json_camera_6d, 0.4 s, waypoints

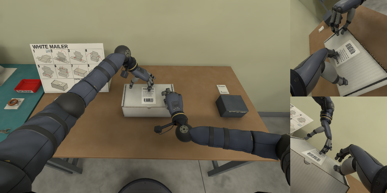R 103 5 690, -14 -20 97, -11 -97 -21, 16, tips 15 31 125, 24 62 125, 6 62 125, -10 40 66, -21 39 60. L -28 -48 745, -16 60 78, -99 -10 -13, 86, tips 15 5 124, 24 -98 126, 6 -94 125, -13 -111 120, -38 -123 85. Base. Head 0 52. Camera 1483, 0 -62 -79
{"right": {"position": [0.103, 0.005, 0.690], "rotation": [-0.985, 0.132, -0.113, -0.106, -0.971, -0.213], "gripper": 0.016, "thumb": [0.015, 0.031, 0.125], "index": [0.024, 0.062, 0.125], "middle": [0.006, 0.062, 0.125], "ring": [-0.010, 0.040, 0.066], "little": [-0.021, 0.039, 0.060]}, "left": {"position": [-0.028, -0.048, 0.745], "rotation": [0.000, 0.791, -0.611, -0.987, -0.098, -0.127], "gripper": 0.086, "thumb": [0.015, 0.005, 0.124], "index": [0.024, -0.098, 0.126], "middle": [0.006, -0.094, 0.125], "ring": [-0.013, -0.111, 0.120], "little": [-0.038, -0.123, 0.085]}, "base": [0.000, 0.000, 0.000], "head": [0.000, 0.908]}

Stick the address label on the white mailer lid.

{"right": {"position": [0.107, 0.013, 0.706], "rotation": [-0.985, 0.131, -0.112, -0.105, -0.971, -0.213], "gripper": 0.016, "thumb": [0.015, 0.031, 0.125], "index": [0.024, 0.062, 0.125], "middle": [0.006, 0.062, 0.125], "ring": [-0.010, 0.041, 0.066], "little": [-0.021, 0.039, 0.060]}, "left": {"position": [-0.030, -0.001, 0.711], "rotation": [-0.001, 0.785, -0.619, -0.984, -0.110, -0.137], "gripper": 0.088, "thumb": [0.015, 0.005, 0.125], "index": [0.024, -0.098, 0.125], "middle": [0.007, -0.097, 0.125], "ring": [-0.012, -0.111, 0.120], "little": [-0.038, -0.123, 0.085]}, "base": [0.000, 0.000, 0.000], "head": [0.003, 0.905]}
